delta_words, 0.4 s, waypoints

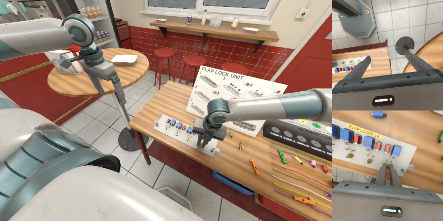R 183 549 256, 0 100 0, 94 0 -34, 15. L -252 344 393, 0 100 0, -88 0 48, 128. Base. Camera 575, 0 74 67, 100 0 0

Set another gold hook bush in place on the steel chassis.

R right 1 down 6 tipaway 0 close 15 L right 0 tipaway 0 B500500500
